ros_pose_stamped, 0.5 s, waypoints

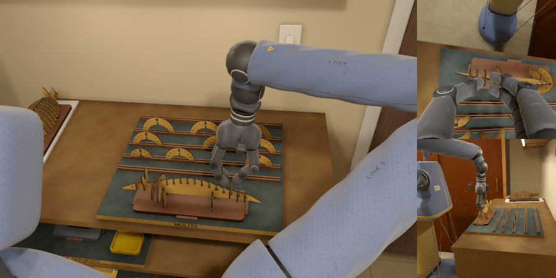R 588 -232 143, -14 13 -98, -5 99 14, 10, tips 0 -17 176, 15 16 178, -15 16 178. Base. Camera -147 -307 905, 75 14 -65, 14 -99 -4
pose: {position: {x: 0.5879, y: -0.2318, z: 0.1432}, orientation: {x: 0.030, y: -0.995, z: -0.069, w: 0.067}}
gripper: {position: 0.0102}
thumb: {thumb_x: 0.0000, thumb_y: -0.0171, thumb_z: 0.1764}
index: {index_x: 0.0152, index_y: 0.0155, index_z: 0.1780}
middle: {middle_x: -0.0152, middle_y: 0.0158, middle_z: 0.1782}
base: {forward: 0.0000, left: 0.0000, turn_left: 0.000}

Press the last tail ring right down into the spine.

pose: {position: {x: 0.5933, y: -0.1835, z: 0.1458}, orientation: {x: -0.043, y: -0.998, z: -0.032, w: 0.018}}
gripper: {position: 0.0803}
thumb: {thumb_x: 0.0000, thumb_y: -0.0549, thumb_z: 0.1766}
index: {index_x: 0.0152, index_y: 0.0535, index_z: 0.1781}
middle: {middle_x: -0.0152, middle_y: 0.0538, middle_z: 0.1783}
base: {forward: 0.0000, left: 0.0001, turn_left: 0.000}
